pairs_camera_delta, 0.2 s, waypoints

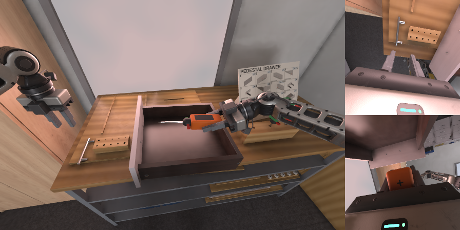R 114 31 476, -92 32 23, 5 67 -74, 42. L -370 28 454, 0 75 66, 100 -3 4, 38. Base. Camera 540, 0 -75 -66

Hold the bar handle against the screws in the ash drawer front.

R: position x=+2 y=+0 z=-1 rotation rx=-0.2 ry=+0.5 rz=+0.1 grip=-10 | L: position x=+0 y=-1 z=+0 rotation rx=+0.0 ry=+0.0 rz=+0.1 | base forward=+44 left=+0 turn_left=-0.1
